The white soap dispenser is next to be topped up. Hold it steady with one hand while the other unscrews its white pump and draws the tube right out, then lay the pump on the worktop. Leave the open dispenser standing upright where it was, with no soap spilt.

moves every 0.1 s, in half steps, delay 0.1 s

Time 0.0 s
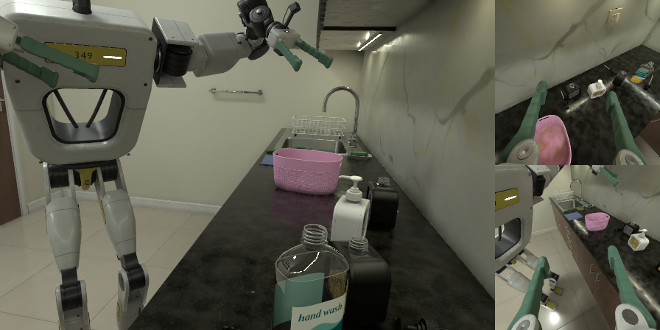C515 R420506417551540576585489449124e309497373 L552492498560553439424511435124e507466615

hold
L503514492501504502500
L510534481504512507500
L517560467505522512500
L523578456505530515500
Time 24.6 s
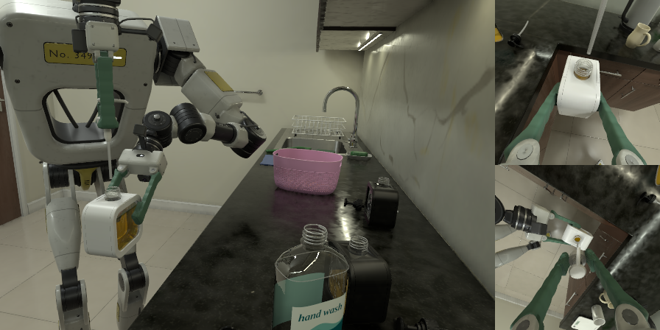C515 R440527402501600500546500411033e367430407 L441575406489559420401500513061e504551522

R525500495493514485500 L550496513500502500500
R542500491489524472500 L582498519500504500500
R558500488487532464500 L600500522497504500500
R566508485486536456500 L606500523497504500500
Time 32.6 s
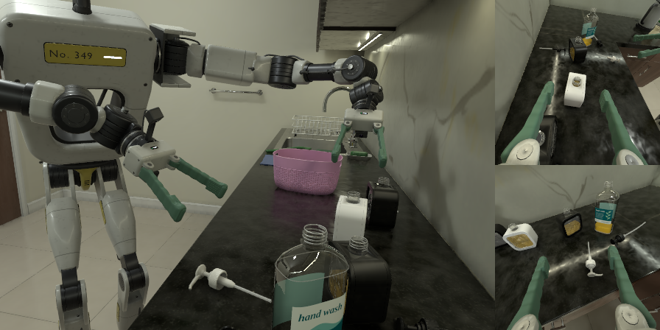C515 R487561395579547461456500410124e359506384 L574550448474559424405500532098e534497552

hold
hold
hold
hold
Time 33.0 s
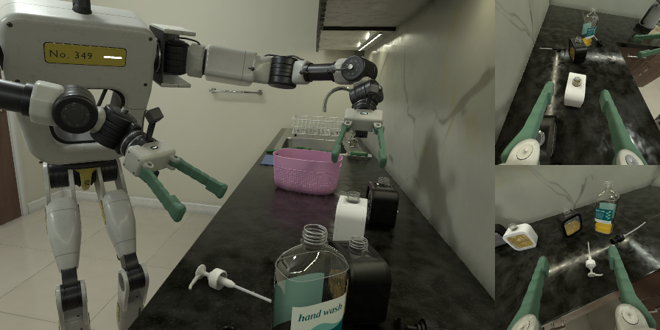C515 R487561395579547461456500410124e359506384 L574550448474559424405500532098e534497552

hold
hold
hold
hold
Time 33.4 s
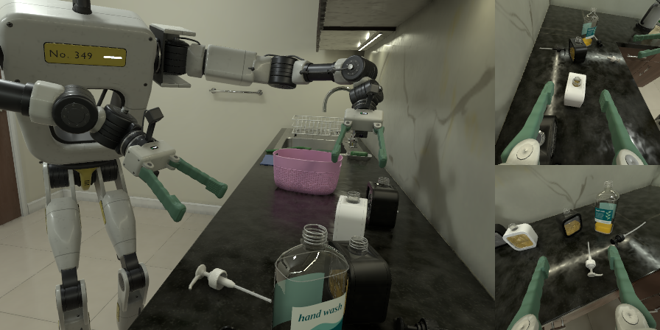C515 R487561395579547461456500410124e359506384 L574550448474559424405500532098e534497552

done
